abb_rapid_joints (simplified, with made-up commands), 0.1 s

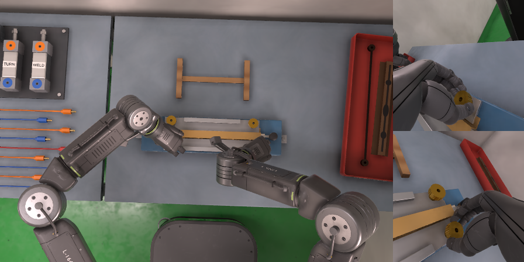R joints 127 12 -135 110 92 -76 143, 489 -114 67, 0 1 -100, 54 -84 -1, 21, tips 10 23 104, 21 55 105, 5 57 105, -8 36 47, -18 35 42. L joints 96 38 -102 85 133 -76 -84, 488 116 68, -1 -1 -100, 54 84 -1, 20, tips 18 -23 104, 20 -55 105, 5 -56 105, -9 -36 47, -18 -35 43. Torso joints 599. Base. Camera 404 35 1240, 11 1 -99, 3 -100 0
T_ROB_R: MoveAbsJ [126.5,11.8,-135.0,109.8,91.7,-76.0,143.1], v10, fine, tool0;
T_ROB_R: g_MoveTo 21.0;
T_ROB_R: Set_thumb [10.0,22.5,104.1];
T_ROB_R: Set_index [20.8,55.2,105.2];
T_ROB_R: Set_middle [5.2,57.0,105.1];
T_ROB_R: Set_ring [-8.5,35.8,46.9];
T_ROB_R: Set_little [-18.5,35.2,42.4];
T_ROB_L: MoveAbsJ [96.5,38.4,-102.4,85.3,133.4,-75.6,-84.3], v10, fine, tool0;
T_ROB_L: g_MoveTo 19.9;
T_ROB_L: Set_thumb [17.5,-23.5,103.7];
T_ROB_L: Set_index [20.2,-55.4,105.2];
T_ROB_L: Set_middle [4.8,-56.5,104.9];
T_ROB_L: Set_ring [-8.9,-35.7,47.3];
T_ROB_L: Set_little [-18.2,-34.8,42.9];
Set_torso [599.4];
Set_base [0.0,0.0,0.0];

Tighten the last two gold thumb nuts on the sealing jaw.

T_ROB_R: MoveAbsJ [125.6,9.1,-135.1,104.9,99.4,-79.7,148.9], v200, fine, tool0;
T_ROB_R: g_MoveTo 7.9;
T_ROB_R: Set_thumb [12.0,22.5,104.1];
T_ROB_R: Set_index [19.8,56.2,105.3];
T_ROB_R: Set_middle [4.2,57.0,105.1];
T_ROB_R: Set_ring [-9.1,35.6,46.7];
T_ROB_R: Set_little [-18.2,35.2,42.3];
T_ROB_L: MoveAbsJ [100.8,33.2,-109.9,80.2,139.3,-80.7,-97.4], v300, fine, tool0;
T_ROB_L: g_MoveTo 6.9;
T_ROB_L: Set_thumb [15.5,-22.5,103.7];
T_ROB_L: Set_index [20.2,-57.4,105.2];
T_ROB_L: Set_middle [4.8,-55.5,104.9];
T_ROB_L: Set_ring [-9.1,-35.9,47.0];
T_ROB_L: Set_little [-17.8,-34.8,42.8];
Set_base [0.1,0.0,0.0];
